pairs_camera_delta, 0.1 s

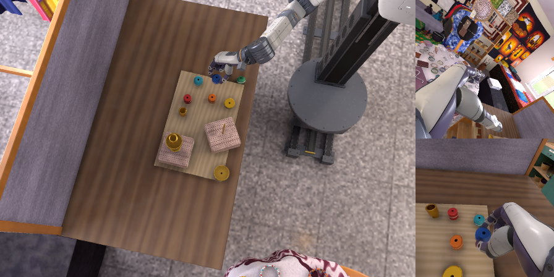R 35 -230 1440, -29 61 74, -82 -55 14, 15, tips 15 27 124, 16 69 125, 6 44 63, -10 41 57, -21 41 51. L 607 -6 900, -98 11 16, -6 -96 28, 96, tips 15 12 123, 21 -106 124, 4 -106 125, -13 -107 122, -28 -104 102. Camera 1409, 2 -26 -96

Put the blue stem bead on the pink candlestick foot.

R: position x=+8 y=+29 z=-43 rotation rx=+0.1 ry=-1.2 rz=-4.4 grip=-14 thumb thumb_x=+2 thumb_y=+21 thumb_z=-6 index index_x=+2 index_y=-22 index_z=-7 middle middle_x=+0 middle_y=+0 middle_z=-1 ring ring_x=-1 ring_y=+0 ring_z=+0 little little_x=+0 little_y=+1 little_z=+0 | L: position x=+0 y=+1 z=+0
